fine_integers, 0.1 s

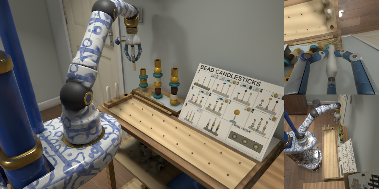R 547 266 240, 0 0 -100, 66 75 0, 16, tips 0 -17 146, 14 8 145, -12 7 145. Base. Camera -252 -702 688, 58 66 -47, 74 -67 -4
54724,26619,24003,11014,29406,35,1586,0,-1707,14560,1405,834,14524,-1244,720,14544,0,0,0

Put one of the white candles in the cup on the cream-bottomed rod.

58215,25301,25466,10814,29472,15,109,0,-986,14248,484,323,14085,-315,237,14106,1,1,0
